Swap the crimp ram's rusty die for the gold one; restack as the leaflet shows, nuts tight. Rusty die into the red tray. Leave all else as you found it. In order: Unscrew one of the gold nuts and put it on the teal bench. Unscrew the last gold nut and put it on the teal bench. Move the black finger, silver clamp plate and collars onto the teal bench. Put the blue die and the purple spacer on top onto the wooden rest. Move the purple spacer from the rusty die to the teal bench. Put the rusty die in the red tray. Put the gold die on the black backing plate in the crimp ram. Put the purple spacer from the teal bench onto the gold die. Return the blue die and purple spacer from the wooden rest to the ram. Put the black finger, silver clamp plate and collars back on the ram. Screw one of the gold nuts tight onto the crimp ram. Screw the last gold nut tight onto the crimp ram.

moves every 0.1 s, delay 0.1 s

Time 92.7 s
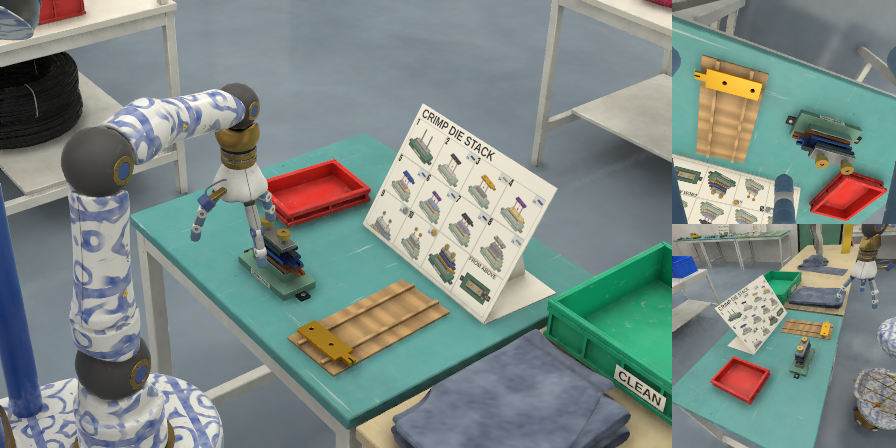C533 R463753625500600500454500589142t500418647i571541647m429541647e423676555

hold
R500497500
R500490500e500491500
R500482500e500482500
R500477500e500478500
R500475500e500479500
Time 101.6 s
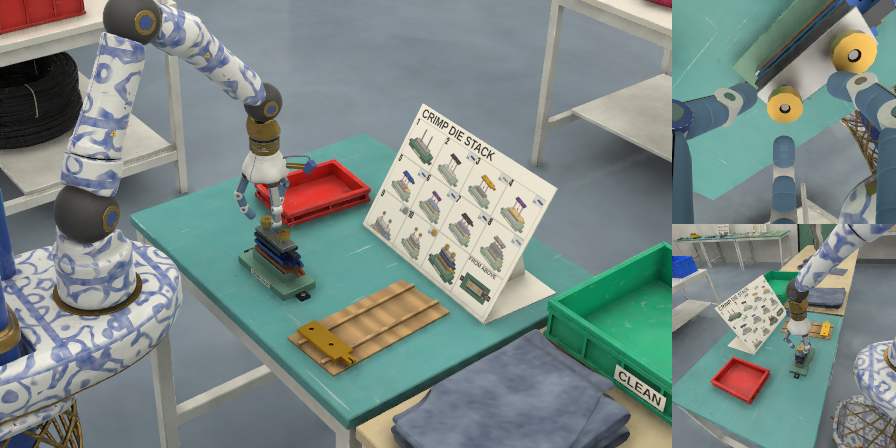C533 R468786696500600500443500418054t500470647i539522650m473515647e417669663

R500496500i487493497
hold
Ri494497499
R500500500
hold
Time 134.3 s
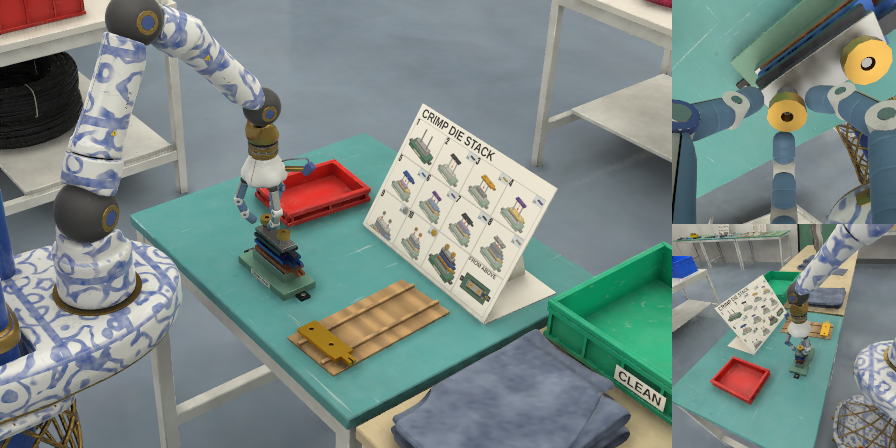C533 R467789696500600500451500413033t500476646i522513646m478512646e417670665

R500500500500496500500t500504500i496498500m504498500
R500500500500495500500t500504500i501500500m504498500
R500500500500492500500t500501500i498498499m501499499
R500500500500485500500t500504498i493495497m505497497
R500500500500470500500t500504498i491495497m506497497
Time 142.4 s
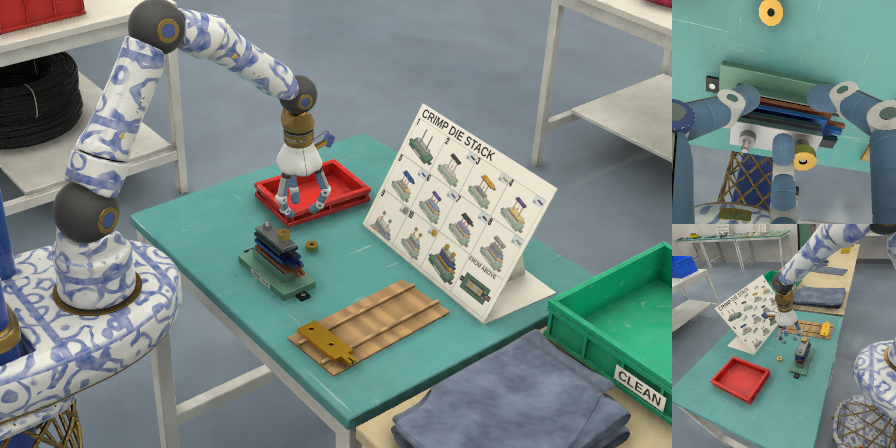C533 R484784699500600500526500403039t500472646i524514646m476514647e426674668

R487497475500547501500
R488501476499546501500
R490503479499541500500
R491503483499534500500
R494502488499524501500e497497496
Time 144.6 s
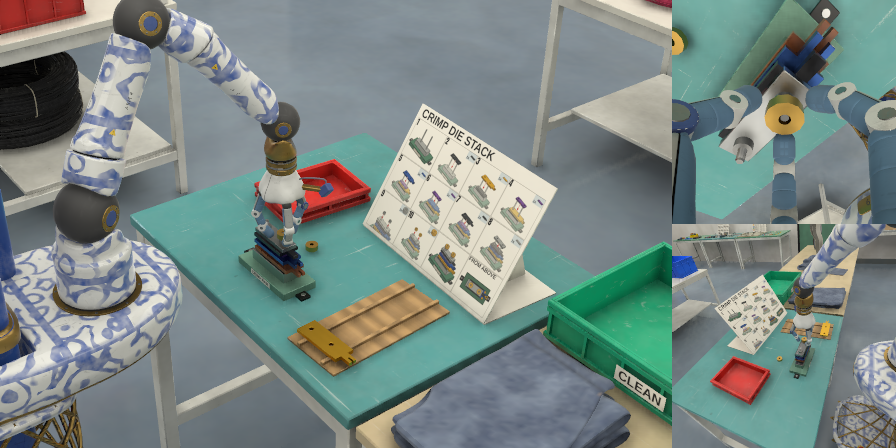C533 R477791684500600500431500427036t500474647i522513647m478513647e420671667

Rt500507497i491495496m509495496
R501500500500498500500t500504500i497498500m503498500
R500500500500496500500t500502501i502501501m502499501
R500499500500494500500t500501500i497498499m503499499
R500500499500490500500t500506496i489493494m511494494
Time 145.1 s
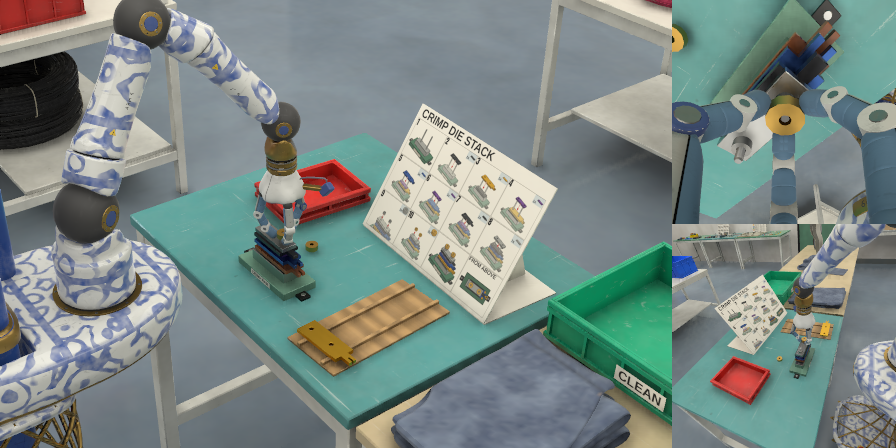C533 R477791684500600500435500424024t500481647i518511646m483510646e420671667

R500500499500483500500t500508495i487492493m511494493
R500500500500471500500t500507496i489493494m511495494
R501499500500459500500i490493495m511497495
R501499500500449500500t500507497i490492495m512497495
R500499500500444499500t500509496i488491493m514496493
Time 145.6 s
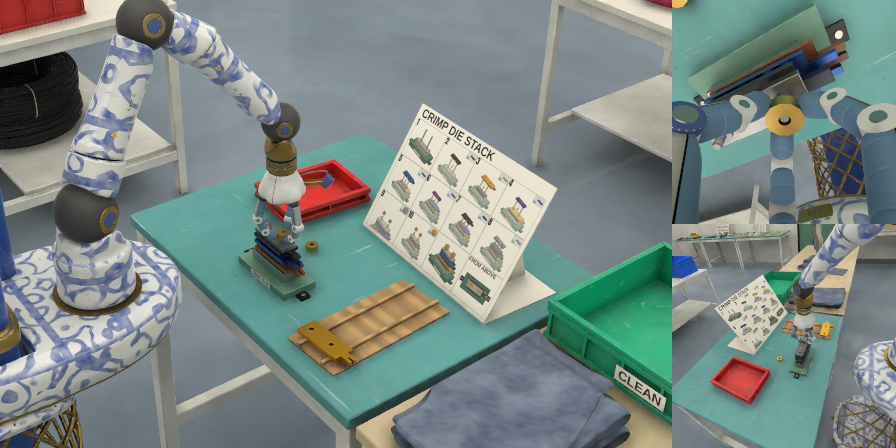C533 R477791684500600500474500404021t500481645i516511645m483508645e422671664

R501499500500442499500t500510496i486490492m516494492
R501499500500442500500t500511495i485489491m517494491
R501499500500442500500
R501499500500442500500
R501499500500442500500
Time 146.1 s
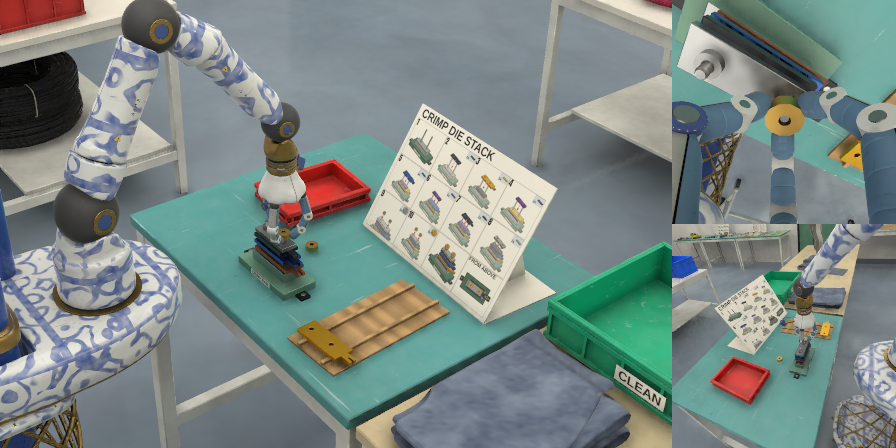C533 R477791684500600500573500432021t500482645i516510645m484508645e426670658

R501499500500441500500
R500499500500442500500
R500499500500442500500
R500499500500442500500
R500499500499442500500
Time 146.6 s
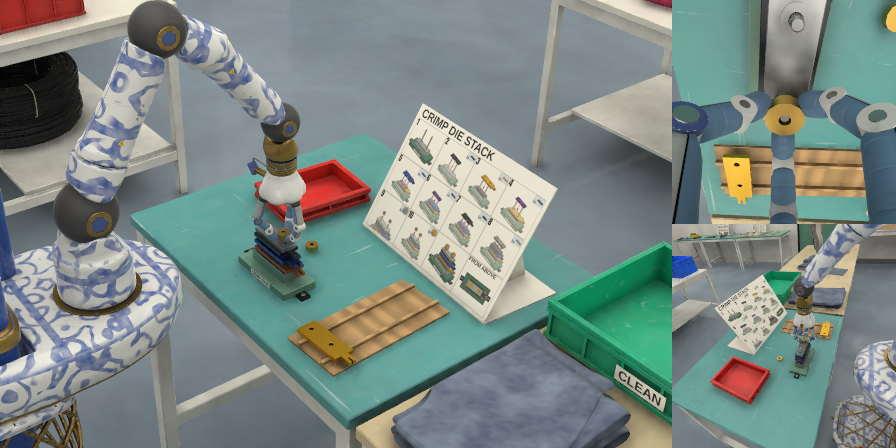C533 R477791684500600500590499544021t500482645i517510645m484508645e430669651

R500499500499441500500
R499499500500441500500
R499499499500442500500
R499499499499442500500
R499499499499442500500t500510495m517495491e509502487
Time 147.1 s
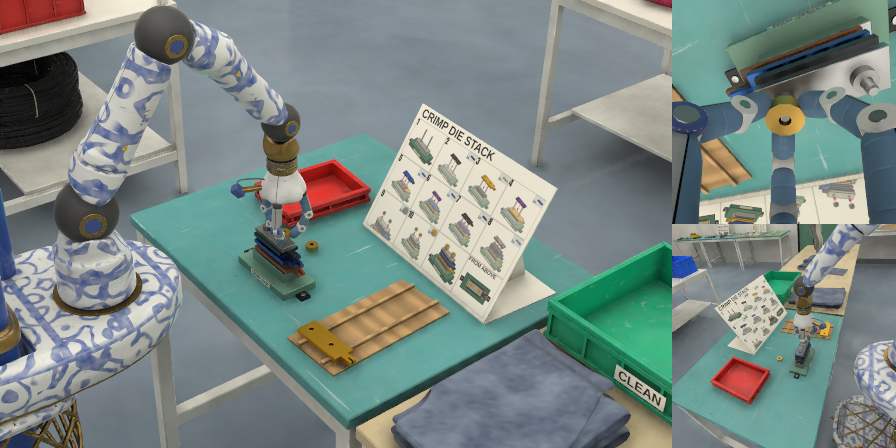C533 R477791684500600501512499599021t500482645i516510645m484508645e433669647

R499499499499442500500
R499499498499442500500
R500499498499441501500
R500499498499441501500
R500499497500441500500
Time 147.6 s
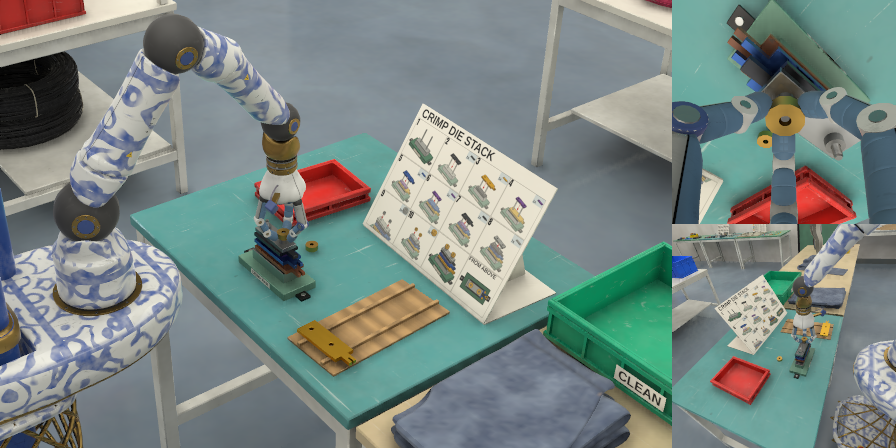C533 R477791684500600500417500556021t500482645i516510645m484509645e438671640

R500499497500442500500
R500499497499446500500
R500499497499467500500
R501499497500489500500
hold
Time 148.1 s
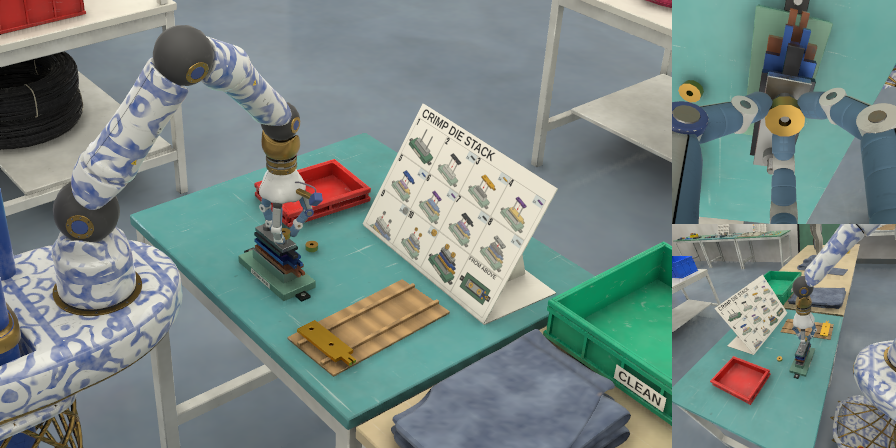C533 R476790685500600500406500465021t500482645i516510645m484509645e442673635

R501499497500500500500
Ri486488491m519495491
hold
R500500499500500500500
hold
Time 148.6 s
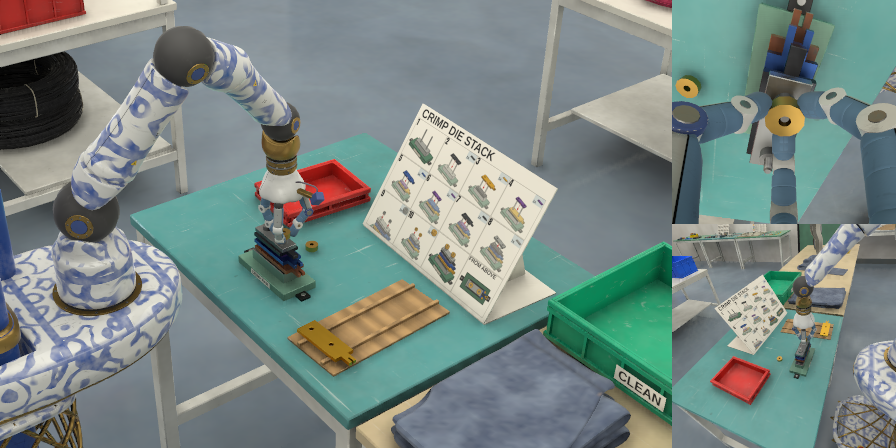C533 R476791685500600500407500462021t500482645i516510645m484509645e442673634

hold
hold
R500500500500500500500
hold
hold
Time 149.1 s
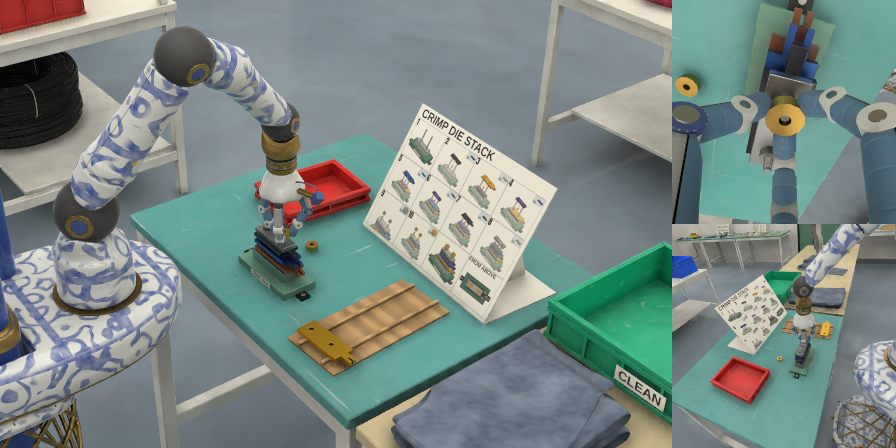C533 R476791685500600501408500461021t500482645i517509645m485509645e442673634

Ri483490491m516494492
R500500500500500500500
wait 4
R501499498500502500500t500505498i490495495m509497496
R502499496500508500500t500501500i499499500m501500500
R501499496500528500500t500499500i501500500m499500500
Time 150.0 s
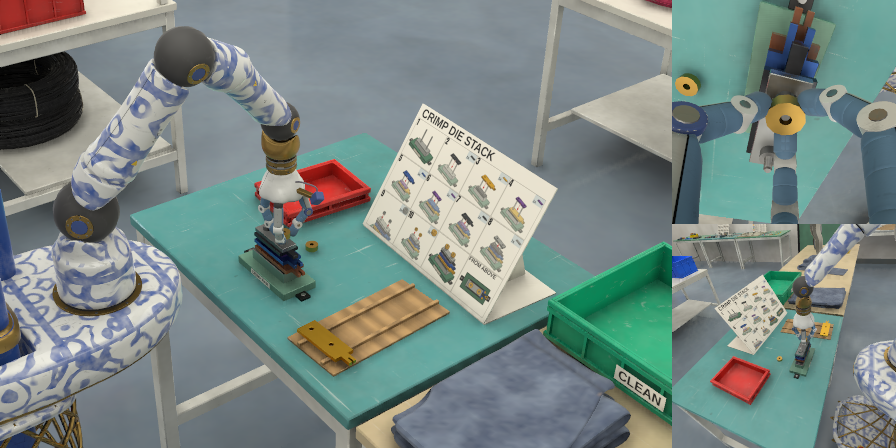C533 R476790685500600500407500462021t500482645i518509645m485510645e442673634

R500499497500549500500t500499499i502501500m500500499
R500500499500558500500t500499499i503501500m500500499
R500500500500559500500t500499500i502501500
R500500501500559500500i501501500
R500499501500559500500m501497499
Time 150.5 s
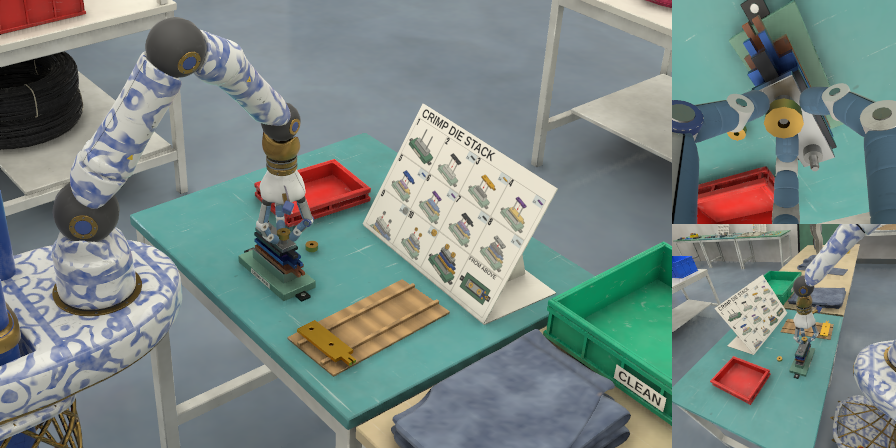C533 R476790684500600500416500554028t500479645i520510646m482513646e437670641

R500499500500559500500
R500500500500559500500
R500500500500560500500
R500499500500559500500
R499499501500559500500
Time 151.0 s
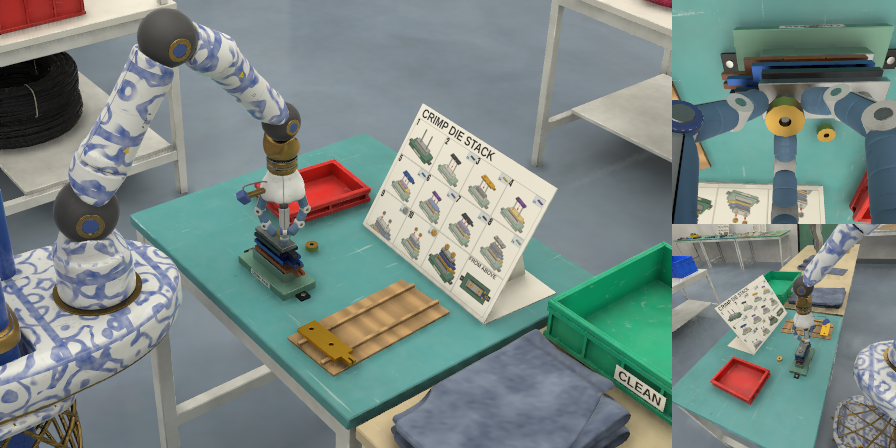C533 R477790684500600500501500600027t500479645i520511646m483511645e434669646

R499500501500559500500
R500500500500559500500
R500500500500559500500
R499500501500559500500
R499500501500560500500
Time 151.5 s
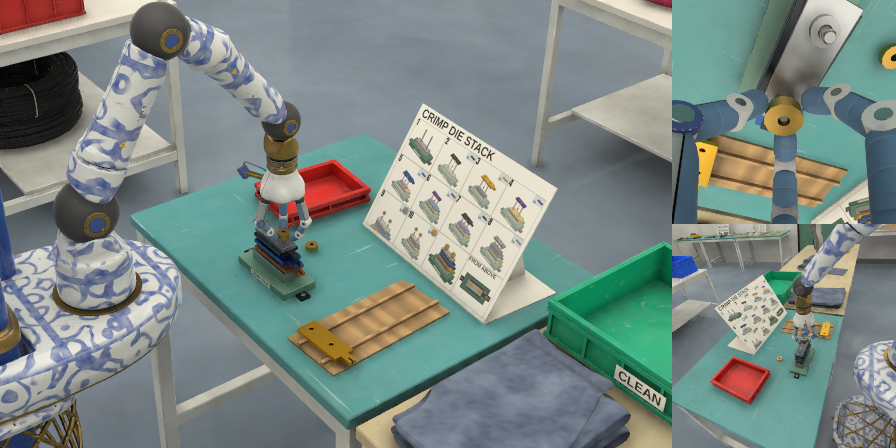C533 R477790684500600500590500543027t500479645i520511646m483512645e430669652

R499500500500560500500
R500500500500559500500
R500500501500559500500
R499499501500559499500
R499499501500559499500m502498499
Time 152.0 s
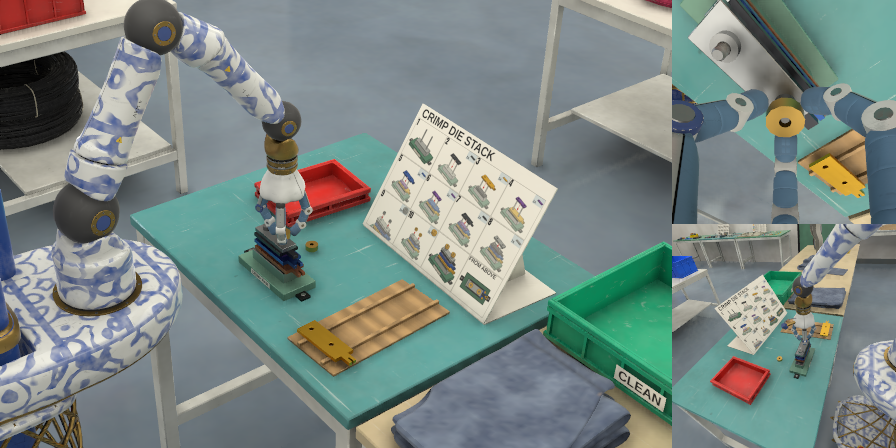C533 R476791684499600500578500437027t500479645i520511646m482512645e426670657

R499500501500559500500
R500500501500559500500
R500500500500559500500
R499500500500559500500
R499500501500556500500
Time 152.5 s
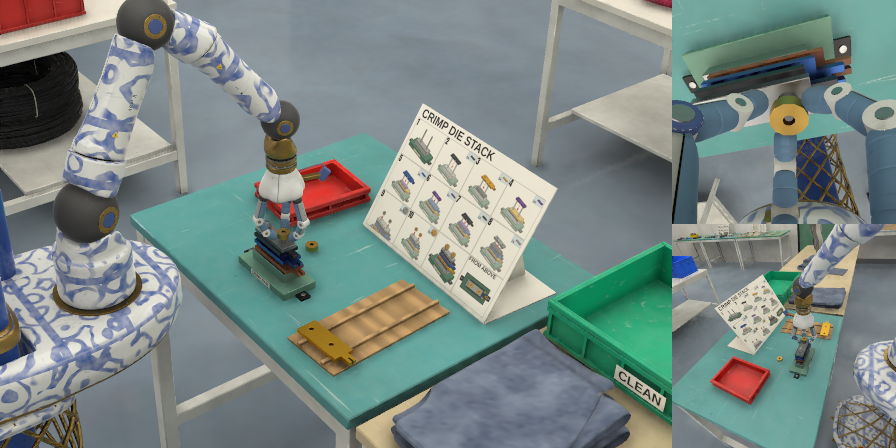C533 R476790684500600500478500402027t500479645i521511646m483511645e422670663

R500500501500535500500
R500500500m499501501
Ri497500500
Ri497500499
Rt500500502i500502501m499500502
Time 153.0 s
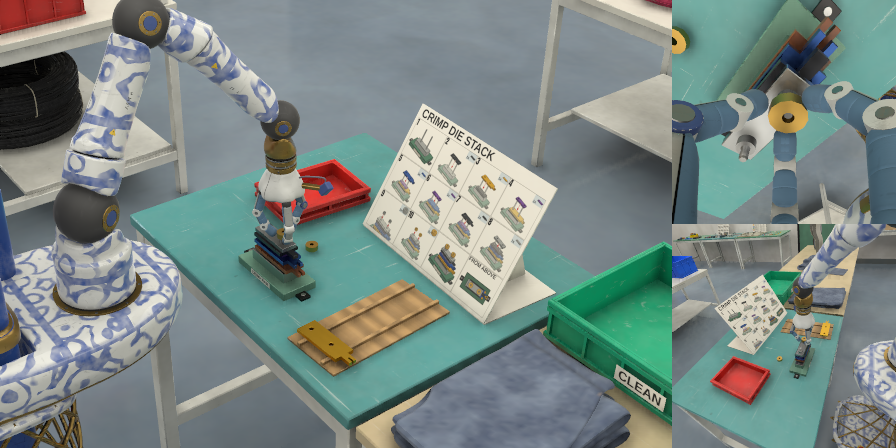C533 R476790684500600500431500427027t500479645i522510646m483511645e420671667

R500500500500499500500t500502501m501498501
R500500500500498500500t500503501i501502501m502498501
R500500500500497500500t500501499i497500499m501499499
R500500500500495500500t500504498i492496497m505497497
R500500500500491500500t500506497i489494496m508495496
R499499500500485500500t500503499i494496498m504498499
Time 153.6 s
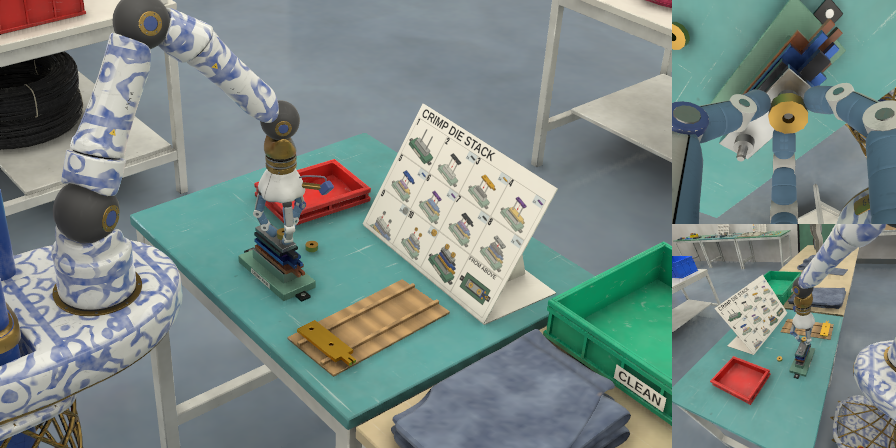C533 R476790684500600500435500424025t500481646i521512646m485509645e420671667

R500499500500470500500t500503499i493496498m504498499
R500499500500455500500t500504499i492494497m505499498
R501499500500447500500t500505498i491492496m507498497
R501499500500443500500t500505498i491491495m509498496
R501499500500441500500t500506497i490489494m511497495
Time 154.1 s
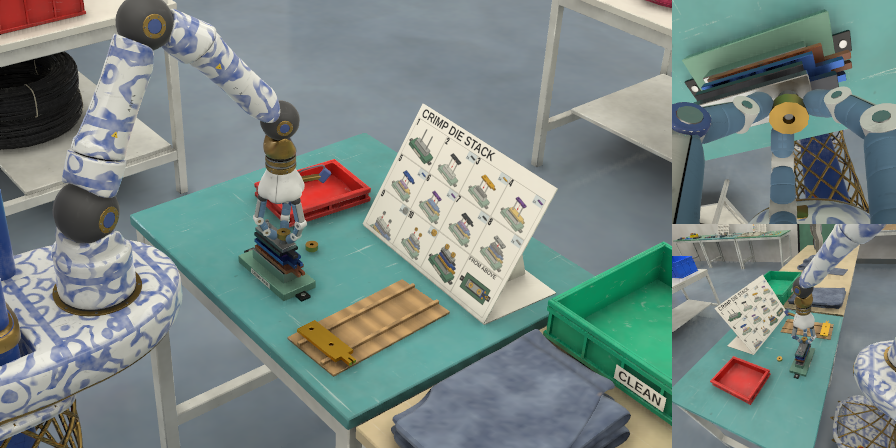C533 R476790684500600500493500400021t500483645i518513646m485507645e422670663

R501499501501441500500
R501499501501442500500m512497494
R501499501500442499500
R501499502500442499500m513498494
R502499502500441500500i492489495
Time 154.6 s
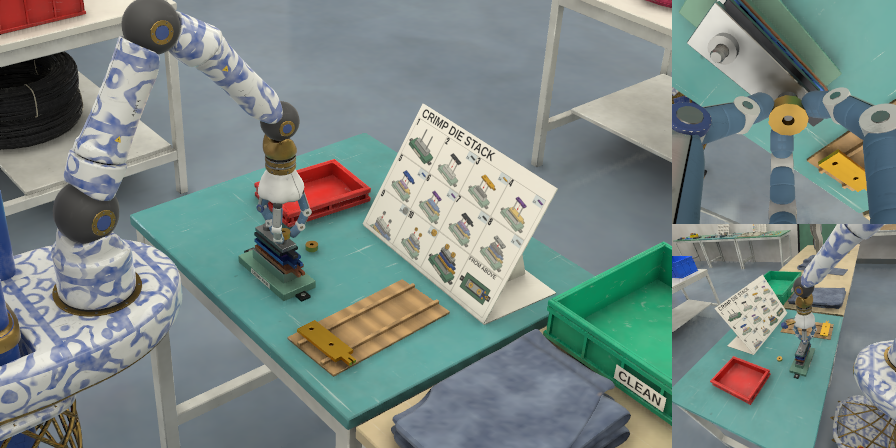C533 R476790684500600500586500449021t500483645i517513646m484507645e426669657

R501499503500441500500
R501499503500442500500
R500499503500442500500i493490495m514500494
R500499503500442500500
R499499503500441501500
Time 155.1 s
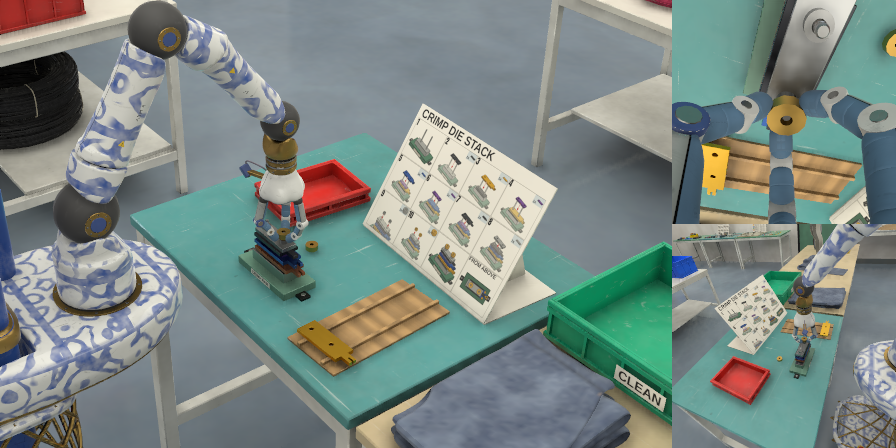C533 R477790684500600500585500553021t500482645i517511646m484507645e429669651

R499499503500441501500
R498500503500441500500
R498499502500441500500
R498499502500442500500
R497500501500442501500
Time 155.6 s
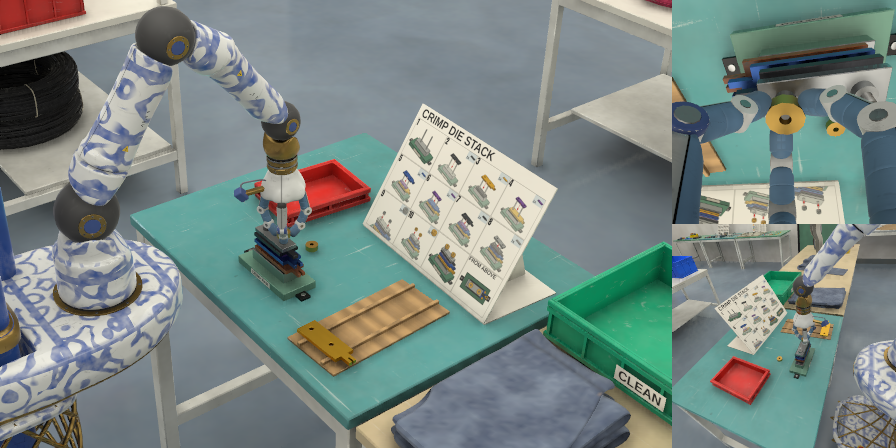C533 R477790684500600500479500598021t500481646i518509646m485507645e434669645

R497500500499441501500
R497500500499441500500
R497500499500442500500e510503485
R498500499500442501500t499508497i491494496m512500496
R499500498499442501500
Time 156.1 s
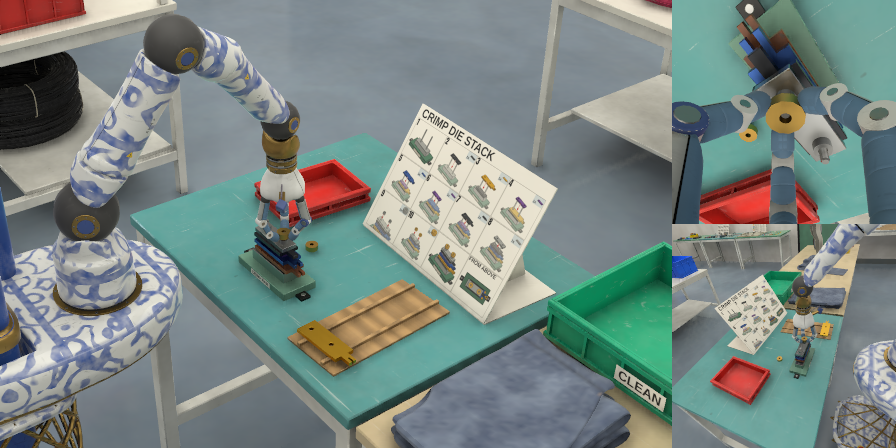C533 R477790685501600500407500536021t500481646i519509646m486507645e438671640

R499500498499446500500
R499500498500466500500
R499500498500488500500
hold
Rt499507497i490493495m512498495
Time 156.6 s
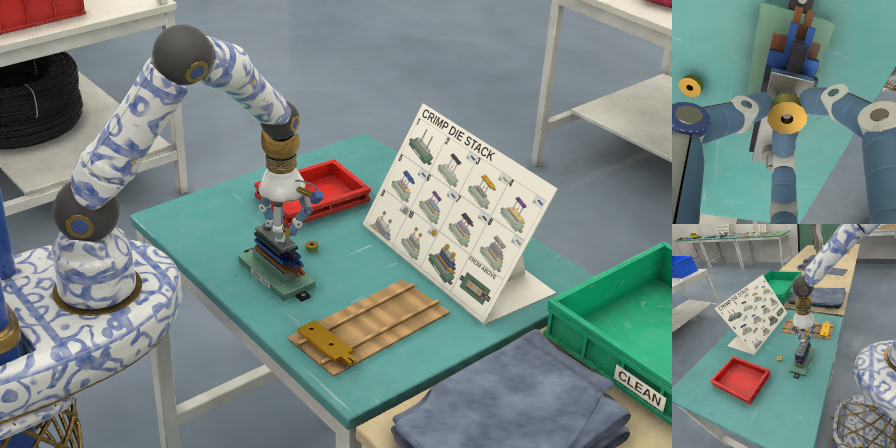C533 R476790685501600500407501463021t500482645i519510646m486508645e442672635

R500500499500500500500
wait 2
R500500499
Rt499506498i491494496m510498496
R500500498500502500500t500502499i496497498m504499498
R500500497500505501500t500499500i501500500m499500500
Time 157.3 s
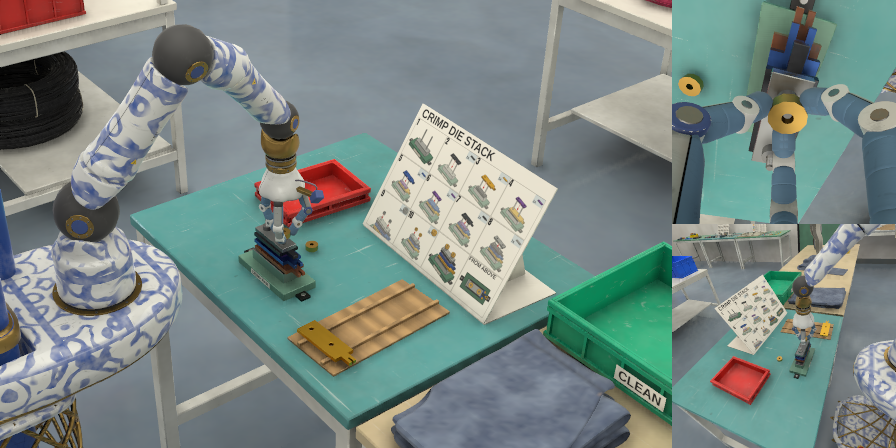C533 R476790685501600500407501462021t500482646i519510646m486508645e442672635

R500500497500523501500t500499500m499501500
R500500498500545500500t500499500i502501500m499501500
R499500499500557500500t500499500i502502500m499501500
R500500500500560500500t500497499i503502500m498500499
R500500500500560500500i501501500
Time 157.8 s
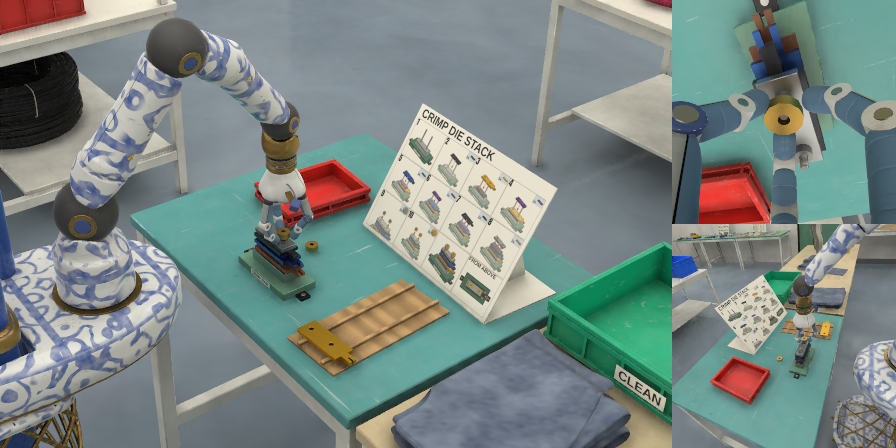C533 R476790684500600500404500529028t500479646i521511646m482511646e439671638

R500500500500559500500t500498499
R500499500501559500500t500498500m498502500
R500500500501559500500t500498501m497502501
R499500500500559500500
R500499501500559500500t500499501m498501501
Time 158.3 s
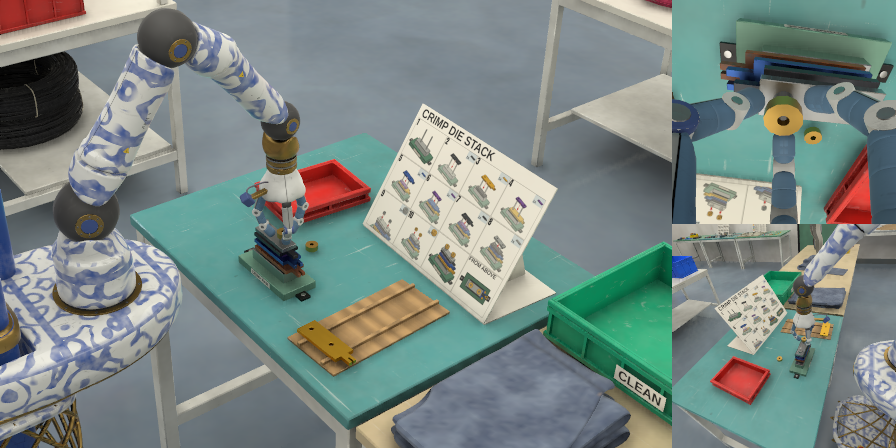C533 R476790684500600500485500599032t500476646i522512646m480512646e434669644

R500499501500559500500
R500500500500560500500
R500500500501560500500
R500500500501559500500i500501500
R500500500500559500500
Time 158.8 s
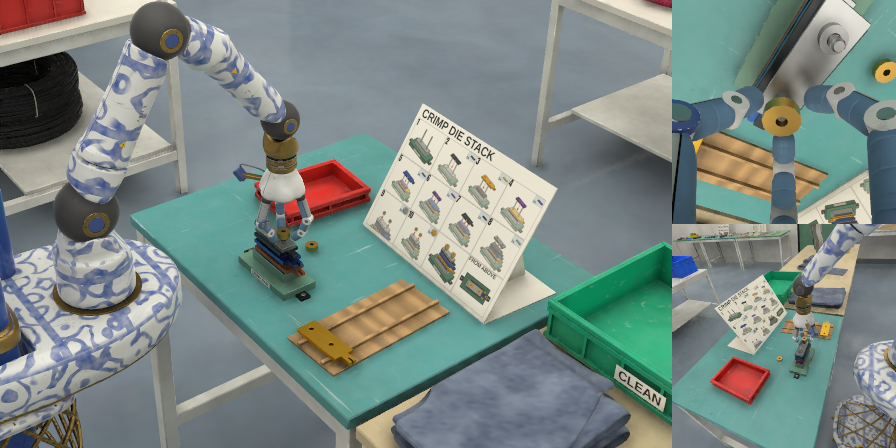C533 R477790684500600500588500547034t500475646i522512646m479512646e430669651

R500500500500559500500
R500500500500559500500
R500500500500559500500
R500500500500559500500
R500499500501559500500
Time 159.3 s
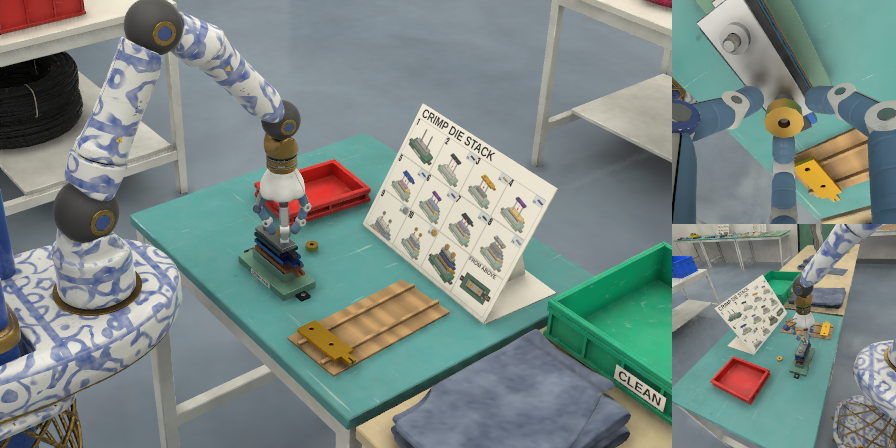C533 R477790684500600500587500450034t500475646i522513646m479512646e427669656

R500499500501559500500
R499500500500559500500
R499500500500559500500
R500500500500559500500
R500500500500559501500
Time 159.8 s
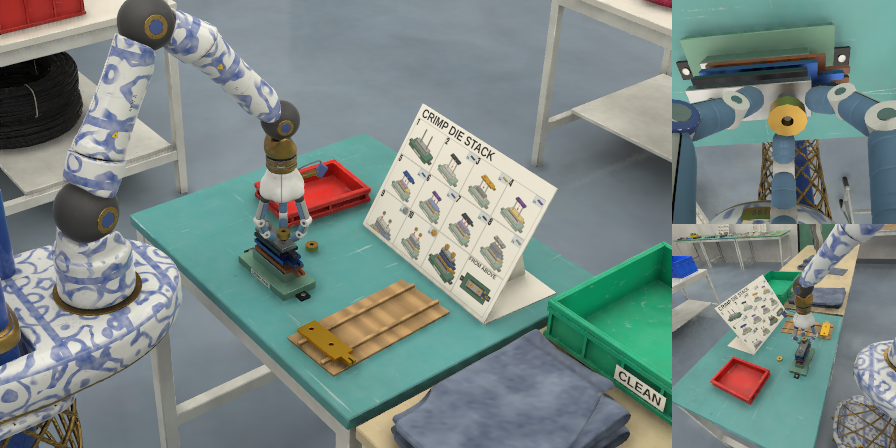C533 R477790684500600500493500400034t500475646i522513646m479512646e423670662

R500500501500558501500
R500500500500539500500
R500500500500515500500
hold
hold
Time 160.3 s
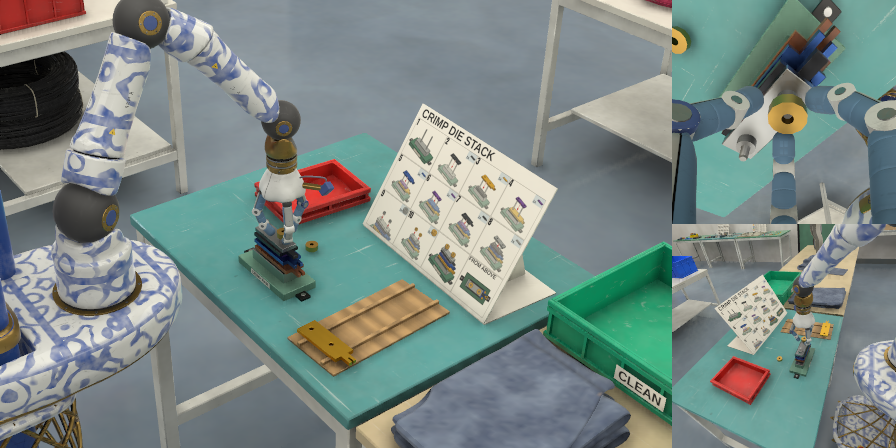C533 R477790684500600501431500428034t500475646i522513646m479512646e420671667

Rt500501500i499499500m501500500
R500500500500498500500t500504500i496498500m504498500
R500500500500496500500t500504500
R500500500500495500500t500504500i496498500
R500500500500492500500t500504500i501500500m504498500
R500500500500485500500t500501499i497497498m502499499
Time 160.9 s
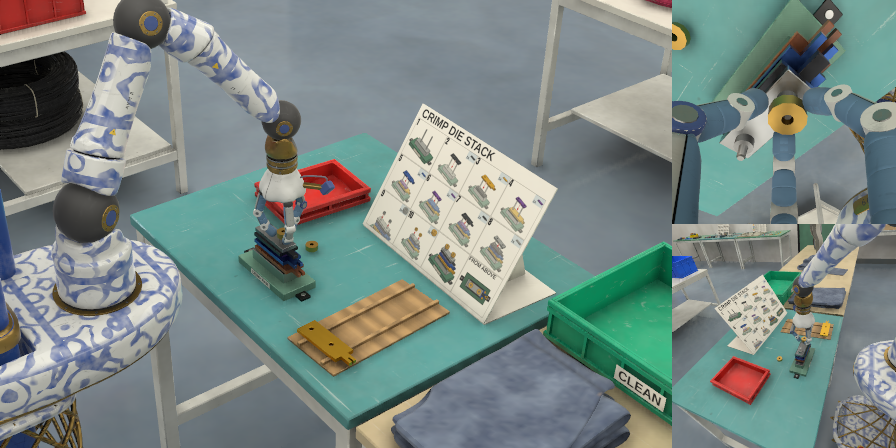C533 R477790684500600500436500423027t500480646i520512647m482510646e420671666

R500500500500470499500t500504498i493495496m506497497
R500499500500455499500t500505497i490494496m507496496
R500499499500446500500t500506498i490494496m508496496
R501499500500443500500t500505498i490493496m510496496
R501499500500442499500t500506497i491492495m511497495
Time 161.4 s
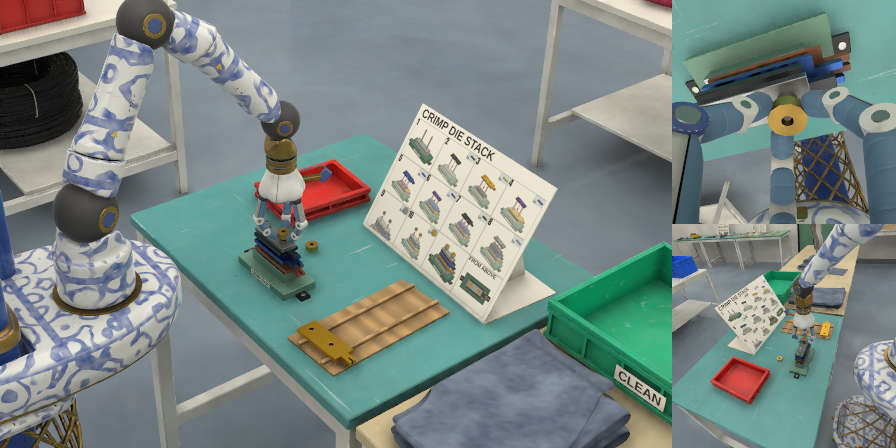C533 R477790684500600500494500400022t500482645i517512646m483508645e423670663

R501499500500442499500
R501499500500441500500t500505498m512498495
R501499500500441500500
R501499501500442500500i492491496
R501499501500442500500m512499495
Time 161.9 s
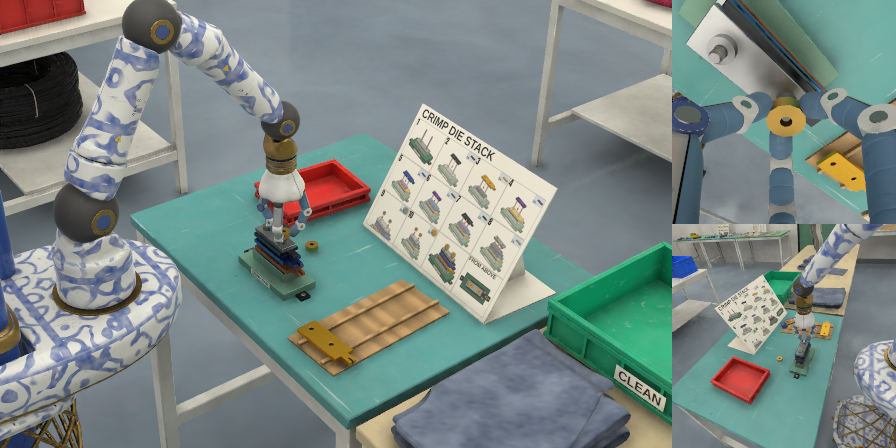C533 R476790684500600500586500449021t500482645i516511645m483507645e426669657

R501499501500442500500
R501499501500441500500
R501499501500441500500
R501499502500442500500
R500499502500442500500
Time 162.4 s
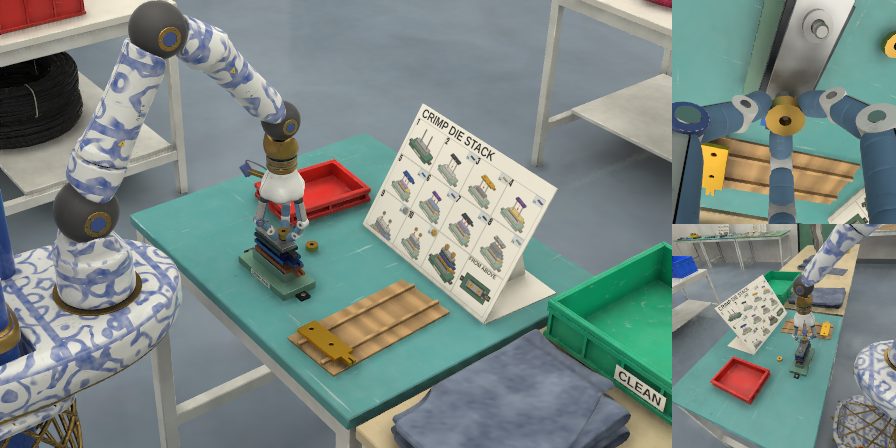C533 R477790684500600500584500554021t500482646i517510646m483507645e430669651

R500499501500442500500
R500499501500441500500t500507496i492493495m512500495
R500499501500441500500
R499500501500442500500
R499499501499442500500
